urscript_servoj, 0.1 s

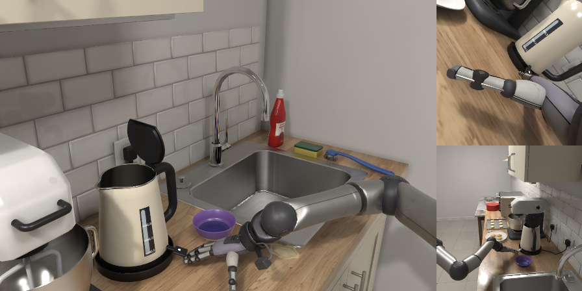R joints 135 98 44 114 -128 -61 56, 467 -410 901, 11 0 -99, 88 -47 10, 81, tips 93 -9 56, 22 121 81, 4 128 86, -15 121 82. Torso joints 720. Camera 579 280 1493, -14 -92 -37, -99 15 1
servoj([2.3596, 1.7143, 0.7629, 1.9938, -2.2380, -1.0706, 0.9736])
rq_move(0)
set_thumb([0.093, -0.009, 0.056])
set_index([0.022, 0.121, 0.081])
set_middle([0.004, 0.128, 0.086])
set_ring([-0.015, 0.121, 0.082])
set_torso([0.720])

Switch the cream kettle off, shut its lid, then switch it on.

servoj([2.3691, 1.7018, 0.7743, 1.9837, -2.2192, -1.0811, 0.9636])
set_thumb([0.093, -0.010, 0.055])
set_index([0.022, 0.122, 0.079])
set_middle([0.004, 0.129, 0.085])
set_ring([-0.014, 0.121, 0.082])
